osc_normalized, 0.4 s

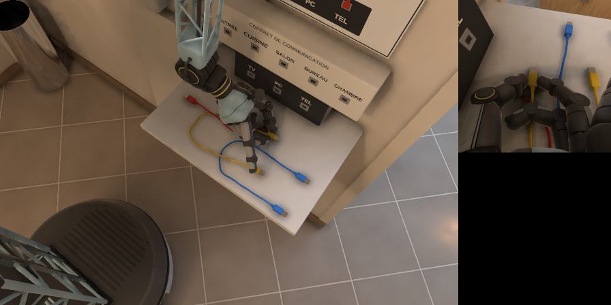R 613 -352 902, 16 -71 -68, -98 -18 -3, 12, tips 0 -22 178, 30 125 157, 0 13 176, -30 -25 120. Camera 163 -539 1780, 35 24 -91, 60 -80 2

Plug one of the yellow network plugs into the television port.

[0.000, 0.000, 0.000, 0.000, 0.000, 0.000, 1.00, 0.000, 0.016, -0.004, 0.000, 0.000, 0.000, 0.000, -0.008, -0.005, 0.000, 0.000, 0.000]
